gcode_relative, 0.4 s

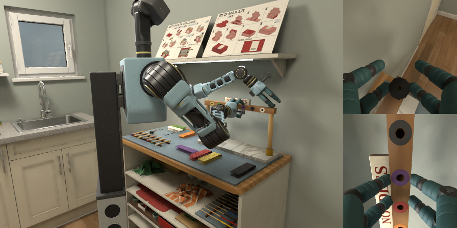R 599 186 1147, 86 51 1, 1 0 -100, 21, tips 19 -17 130, 19 19 131, -19 19 131, -19 -18 131. L 696 30 1190, 62 -42 -66, -57 -82 -2, 42, tips 19 29 131, 19 -29 131, -19 -21 129, -19 20 128. Base. Camera -85 -911 1368, 25 95 -20, 96 -26 -2

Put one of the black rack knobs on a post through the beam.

T1 G91 G1 X0.5 Y-1.4 Z0.0 A0.0 B0.0 C0.0 S6.0
T2 G91 G1 X1.0 Y3.4 Z0.8 A-0.2 B-0.6 C36.8 S19.9
T2 M100 (thumb) 0.0 -12.9 -2.9
T2 M100 (index) 0.0 18.2 -3.9
T2 M100 (middle) 0.0 5.9 -0.7
T2 M100 (ring) 0.0 -5.8 -0.9
